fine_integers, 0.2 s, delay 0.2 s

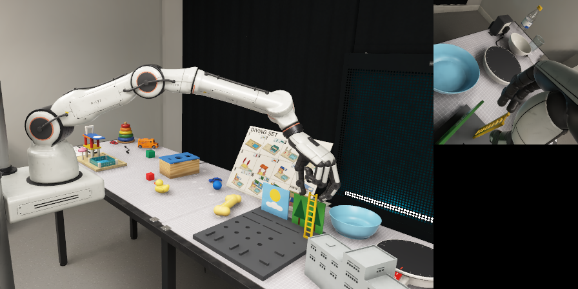R 632 -629 172, -4 0 -100, 25 -97 -1, 45, tips 21 33 177, 34 100 178, 9 99 178, -14 57 93, -31 55 84. Base. Camera -312 -1175 587, 67 70 -25, 73 -68 3
63157,-62911,17214,-31066,-3986,652,4475,2142,3341,17676,3415,9951,17764,884,9941,17766,-1387,5705,9342,-3061,5506,8450,0,0,0

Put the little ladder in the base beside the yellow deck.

63149,-62967,16578,-31079,-3983,632,4166,2142,3641,17676,3415,9751,17764,884,9741,17766,-1397,5740,9274,-3032,5497,8442,1,-2,-1
